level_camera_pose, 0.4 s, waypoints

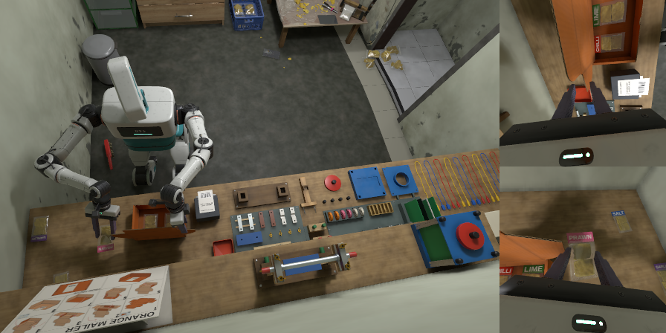R -506 1424 220, -7 80 -60, -99 -1 11, 58. L -147 1304 246, 11 96 -26, -10 27 96, 36. Base. Camera 2326, 10 92 38, 99 -10 0
R373856305493580440401499511058 L463826312511596474490527596036 B500500500

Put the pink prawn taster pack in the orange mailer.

R396854316493582443401499511058
